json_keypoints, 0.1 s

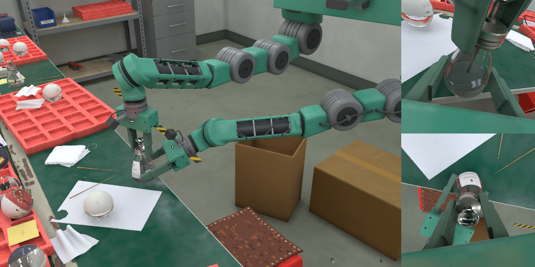R 689 -310 81, 0 0 -100, 22 -97 0, 39. L 697 -314 21, 81 -48 -35, -51 -86 0, 70. Base. Camera 1262 504 690, -61 -62 -49, -69 72 -4
{"right": {"points": [689.1, -310.4, 200.7, 682.6, -281.1, 80.9, 695.9, -338.7, 80.6]}, "left": {"points": [599.7, -257.0, 62.1, 673.6, -353.3, 20.7, 719.6, -275.6, 20.6]}, "base": [0.0, 0.0, 0.000]}

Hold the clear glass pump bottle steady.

{"right": {"points": [687.6, -310.3, 200.7, 686.6, -287.2, 80.8, 689.0, -332.3, 80.7]}, "left": {"points": [599.8, -256.7, 61.7, 677.4, -346.7, 20.5, 715.8, -282.2, 20.4]}}
